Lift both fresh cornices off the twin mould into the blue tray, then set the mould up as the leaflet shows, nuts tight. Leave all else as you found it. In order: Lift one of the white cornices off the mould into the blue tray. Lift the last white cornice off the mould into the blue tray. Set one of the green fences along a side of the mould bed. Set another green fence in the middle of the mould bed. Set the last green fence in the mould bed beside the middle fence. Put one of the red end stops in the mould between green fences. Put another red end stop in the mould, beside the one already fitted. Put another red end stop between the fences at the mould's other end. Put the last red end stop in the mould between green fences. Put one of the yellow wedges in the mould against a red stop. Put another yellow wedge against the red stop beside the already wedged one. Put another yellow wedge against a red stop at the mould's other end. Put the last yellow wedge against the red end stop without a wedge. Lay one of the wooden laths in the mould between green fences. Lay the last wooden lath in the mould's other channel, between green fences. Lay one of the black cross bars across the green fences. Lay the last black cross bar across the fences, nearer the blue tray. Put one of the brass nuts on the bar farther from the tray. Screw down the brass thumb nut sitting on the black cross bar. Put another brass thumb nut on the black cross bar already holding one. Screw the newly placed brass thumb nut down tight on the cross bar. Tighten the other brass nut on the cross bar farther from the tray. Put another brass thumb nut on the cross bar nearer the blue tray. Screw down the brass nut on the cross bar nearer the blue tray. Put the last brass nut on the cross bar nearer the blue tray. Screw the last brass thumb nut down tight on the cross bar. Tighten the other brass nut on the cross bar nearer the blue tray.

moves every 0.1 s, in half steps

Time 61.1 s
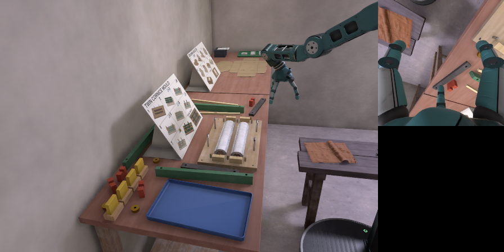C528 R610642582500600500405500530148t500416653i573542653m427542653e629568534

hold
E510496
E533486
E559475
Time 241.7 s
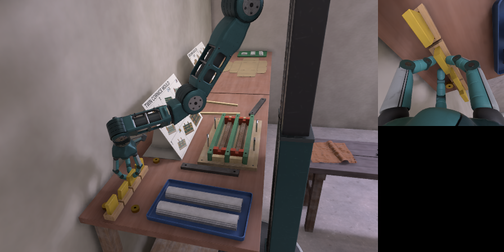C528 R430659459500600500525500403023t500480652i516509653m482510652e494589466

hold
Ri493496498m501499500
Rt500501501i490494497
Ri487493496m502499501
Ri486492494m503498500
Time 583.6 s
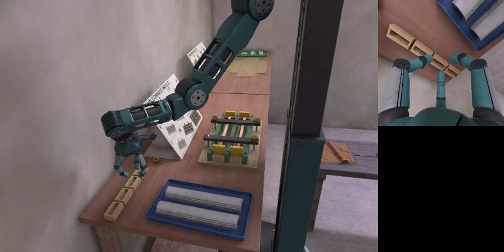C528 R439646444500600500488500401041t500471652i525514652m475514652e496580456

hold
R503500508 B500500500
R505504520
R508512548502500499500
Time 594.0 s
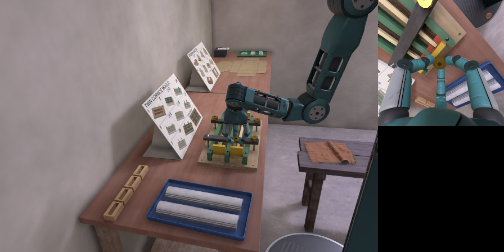C528 R536641481502600508490509401023t500476652i516509653m486508653e597602459

R487494519500484500500
R478494531500476500500
R472492538497468500500
R469490541497464500500
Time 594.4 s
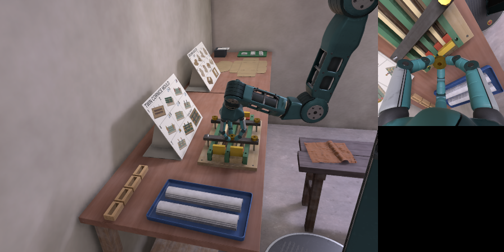C528 R533640485502600508503508400023t500476652i516509653m486508653e595601460

R467490542500462500500
R469492541500462500500
R469494541500464500500
R469494541498464501500
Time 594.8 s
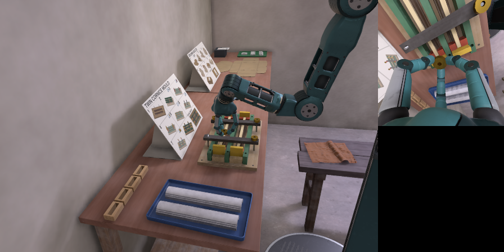C528 R526639494500600507530506405023t500476652i516509653m486508653e593601463

R469496541498464501500
R469500541500464500500
R467500542501462502500
R469502541500462503500
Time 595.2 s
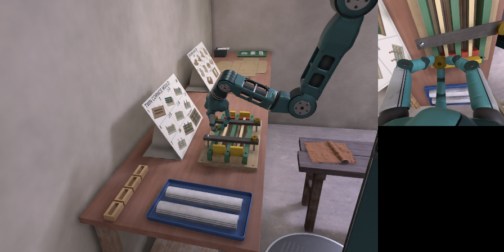C528 R519638502499600506553506416023t500476652i516509653m486508653e590600467

R469502541500464503500
R469504541500464500500
R472508536500468500500
R479512528501476502500
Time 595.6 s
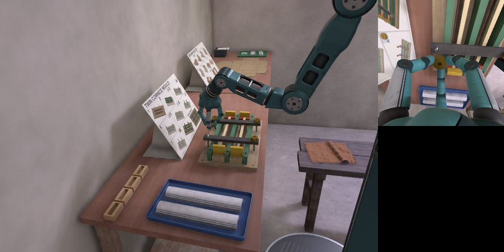C528 R512639511497600505575506434023t500476652i516509653m486508653e586598471

R488512517501486502500
R495508507501492502500
R498502501
hold
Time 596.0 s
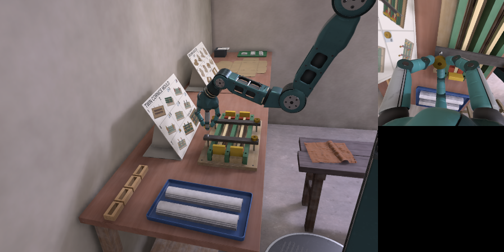C528 R510641514496600505580507440023t500476652i516509653m486508653e585597473

hold
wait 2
R500500500499500498500
R500502500
R500506503496500498500
